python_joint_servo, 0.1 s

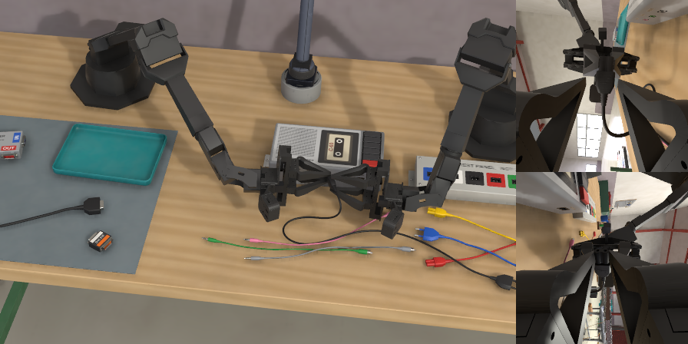R joints 46 53 66 105 59 -32, 390 114 98, -21 97 -6, 0 6 100, 14. L joints 21 32 118 112 80 -60, 407 139 98, 6 -100 3, -4 -3 -100, 36. Camera 1670 236 1368, -70 -14 -70, -20 98 0
right.servo_j([0.801, 0.931, 1.160, 1.830, 1.038, -0.556])
right.gripper.move(0.014)
left.servo_j([0.365, 0.553, 2.065, 1.958, 1.388, -1.044])
left.gripper.move(0.036)

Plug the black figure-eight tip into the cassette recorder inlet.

right.gripper.move(0.010)
left.servo_j([0.365, 0.553, 2.065, 1.959, 1.388, -1.044])
left.gripper.move(0.028)
